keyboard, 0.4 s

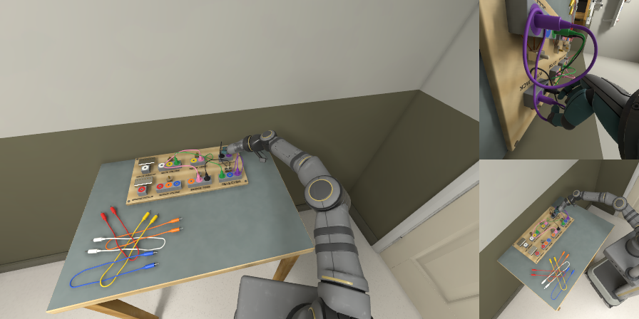R -50 586 640, -37 62 70, -91 -9 -40, 7, tips 14 25 91, 15 53 91, 6 37 59. Base. Camera 654, 0 71 70, 100 0 0

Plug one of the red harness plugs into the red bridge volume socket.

> d20 r65 s37 z9 index 0 1 0 middle 0 0 1
